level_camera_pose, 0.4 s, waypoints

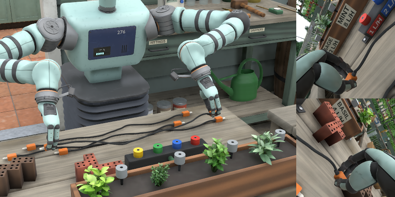R -268 615 1008, -17 98 -12, 34 -6 -94, 11, tips 13 26 104, 20 50 105, 6 50 105. L 212 615 1215, 24 97 6, -42 4 91, 11, tips 13 -27 104, 20 -50 105, 6 -50 105. Camera 684, 0 42 91, 100 -1 0
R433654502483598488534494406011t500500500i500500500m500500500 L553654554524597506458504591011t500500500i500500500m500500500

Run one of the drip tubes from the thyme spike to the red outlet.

R441639500523596482507480402000t502515495i498492497m499493497 L552642551494597478441515579000t501485495i499508497m499508496
